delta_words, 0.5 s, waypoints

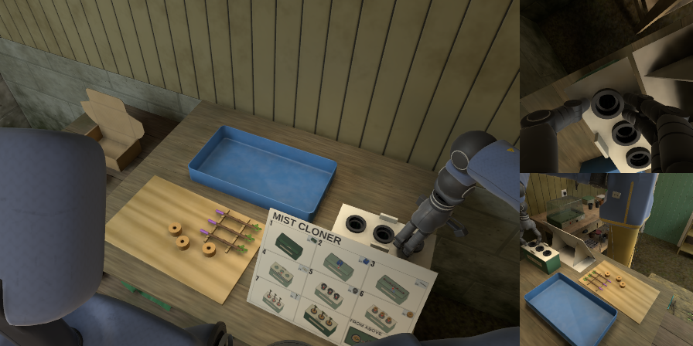R 415 909 586, -4 100 6, -82 0 -57, 54, tips 0 -39 177, 15 37 178, -15 38 178. Base. Camera 1068, -1 74 68, 100 1 0

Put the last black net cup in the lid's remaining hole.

R right 0 tipaway 0 open 13t500494500i500510500m500505500
